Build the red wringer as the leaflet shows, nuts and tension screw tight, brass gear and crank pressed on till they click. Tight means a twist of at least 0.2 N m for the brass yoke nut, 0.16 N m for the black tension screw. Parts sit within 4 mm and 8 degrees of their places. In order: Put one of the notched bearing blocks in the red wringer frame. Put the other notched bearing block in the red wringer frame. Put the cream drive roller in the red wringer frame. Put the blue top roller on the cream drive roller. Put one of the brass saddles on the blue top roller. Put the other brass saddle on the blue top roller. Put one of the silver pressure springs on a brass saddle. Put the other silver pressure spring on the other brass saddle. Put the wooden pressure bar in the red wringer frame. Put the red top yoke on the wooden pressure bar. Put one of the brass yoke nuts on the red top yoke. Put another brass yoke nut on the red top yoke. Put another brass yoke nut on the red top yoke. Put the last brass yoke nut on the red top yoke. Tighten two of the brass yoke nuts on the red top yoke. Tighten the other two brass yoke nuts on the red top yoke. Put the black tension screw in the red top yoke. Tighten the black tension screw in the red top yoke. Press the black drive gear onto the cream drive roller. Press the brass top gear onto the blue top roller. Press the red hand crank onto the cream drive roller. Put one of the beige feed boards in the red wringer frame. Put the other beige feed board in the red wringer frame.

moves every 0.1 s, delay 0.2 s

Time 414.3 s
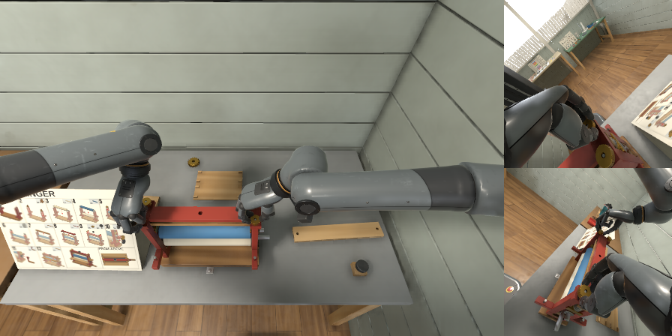C551 R503640324501600499401501516015t515530623i525564624m506560623r487541558e606565290 L427641323500600499519501598015t518469623i525440624m506436624r486458557e388564280 E500550

R498501496501550500500t506517495r500501499 L502499498
R497501497501552500500t506518494i499491497m500495498
R497501498501552500500t506519494i499490497r500501500e464547493 Lt497481494
R497501499501552499500
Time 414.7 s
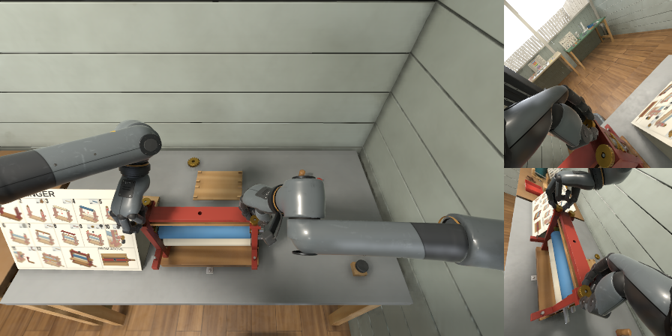C551 R503640324500600499444501583015t515530623i525564624m506560623r487542556e602590278 L426641324500600499519501598015t518469623i525440624m506436624r486457556e387564280 E500550

R497501499501552499500t507520494 Lt497482494i500506498m500509497
R497501500501545499500e451529499
R497500500501535499500 Lt497484495i500505499m500507497
R497500500501521499500 Li500504499
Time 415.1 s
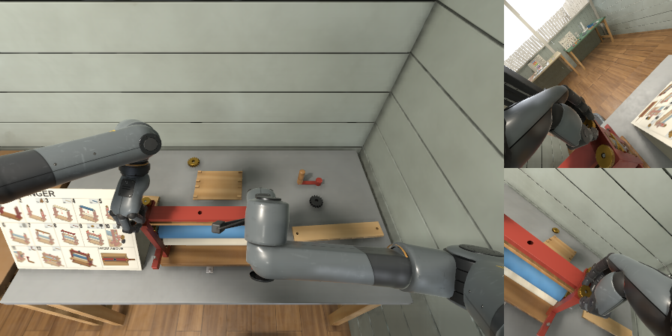C551 R503640324499600499518501598015t515530623i525564624m506560623r486543556e584606277 L427640324500600499519501598015t518470623i525440624m506436624r486457556e388564281 E500550

R497500500500508500500 Lt496485495
R498500501500502500500 Lt496486496i500503499m500506498
Lt496487496
Rt507518494i499491497 Lt497488496
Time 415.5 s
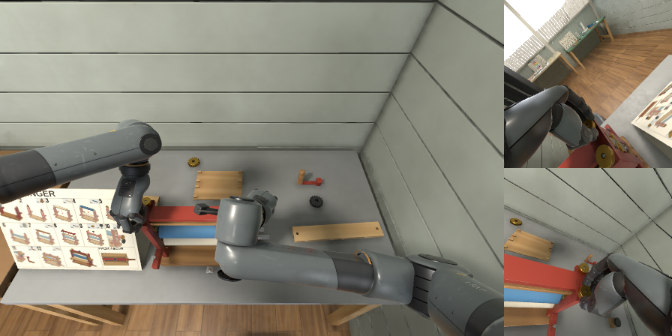C551 R503640324500600499543501590015t515530623i525564624m506560623r486543556e578609276 L427640324500600499519501598015t518470623i525440624m506436624r486457556e388564280 E500550

Rt504509498i500496499m500498499 L502499498t499494499i500501500m500503499
R497499501t500499500i500501500m500501500 Lt501500500i500499500m500500499
Lt500501500m500499500
Rt500498500i500502500m500502500 Li500498500m500498500
Ri500502500m500502500 Lt499501499i500498500m500497500
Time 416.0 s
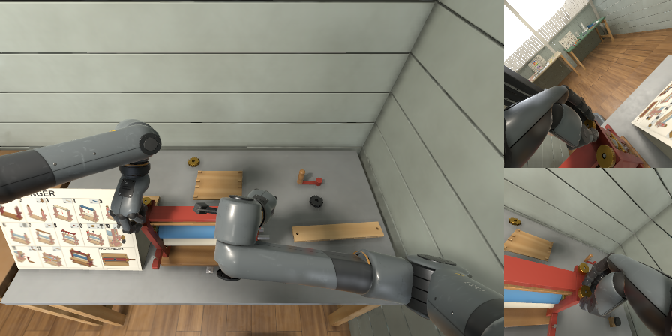C551 R503640324500600499544501590017t514530623i525565624m506561623r486543556e577609276 L427640324500600499519501598018t517472624i525440624m506436625r486457556e387564280 E500550

Rt501497500i500503500m500503500 L500500500t500502499i500497500m500496500
Rt502492500i501506500m500508500r500498504 Lt499507499i501490500m500493500r500502504
Rt502493500m500510501r500497506 Lt499507500r500503506
Rr500498507 Lt499504500r500502508
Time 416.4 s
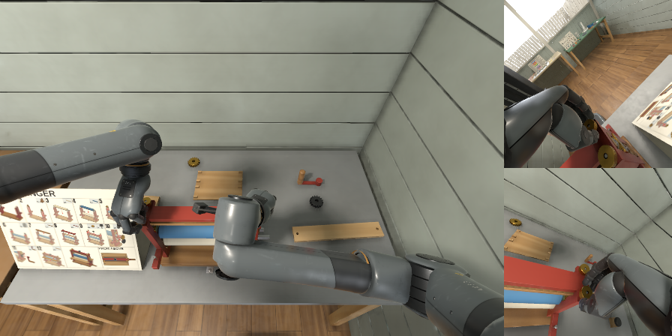C551 R502640324500600499544501590023t515526623i525568624m506565623r486543557e577609277 L427640323500600499519501598024t518475623i525437624m506432624r486457556e387564280 E500550

Rt501499500m500503501r500499506 Lm500499500
R501499500r500500504 L500498500i500499500r500500504
R501497500r500500503 L500496500r500500503
R500497500500493500500 L500496500500494500500
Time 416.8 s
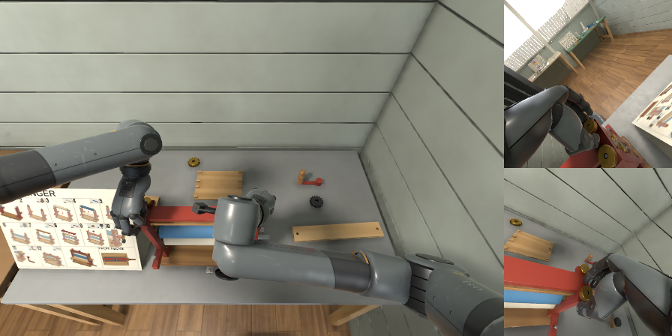C551 R502640324500600500544500590036t516521623i526572624m506574624r487540564e577609277 L427640323500600499519501598036t517480623i526428624m506427625r487460564e387564280 E500550

R499499500500482500500 L500498499500484500500
R500500500500469500500e534481505 L500500499500472500500e494495493
R501500499500457500500 L501500499500462500500
R501500498499450501500 L501499499500456500500
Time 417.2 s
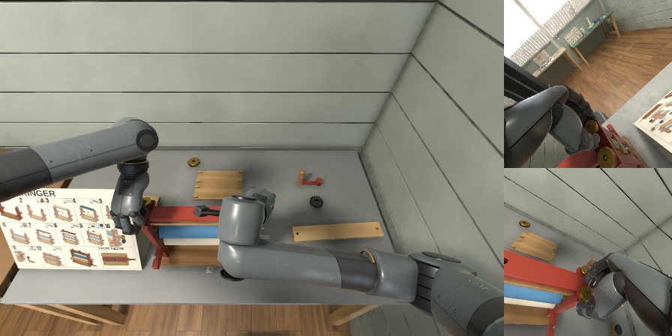C551 R502639324500600500526500597035t517521623i526572624m506573624r487540567e585605278 L427639323500600500502501600036t517480623i526428624m506427625r487460567e386563279 E500550

R501499498499448501500e546460502 L502500499501454499500
R500498498500447501500 L501500499501454499500
R500498499500447501500 L500500499500454499500
R500499500499449501500 L500500500500455499500e487481473
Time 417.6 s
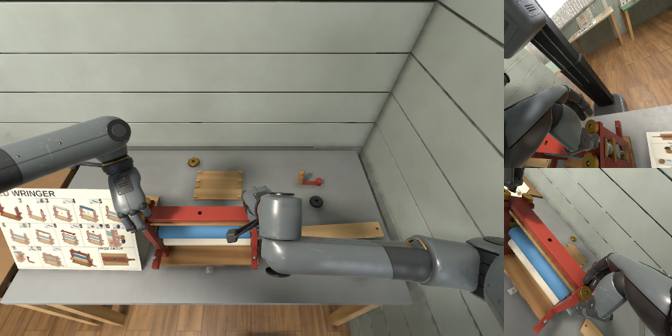C551 R502639324501600500453501588035t517521623i526572624m506573624r487540567e603588280 L428639323499600500440500580036t517480623i526428624m506427625r487460567e380559270 E500550

R500499501499451501500 L500500500501457499500
R501499501499454501500 L500500500501459499500
R501499501499458501500 L501500499500462499500
R501498501499460501500 L501500499500464499500
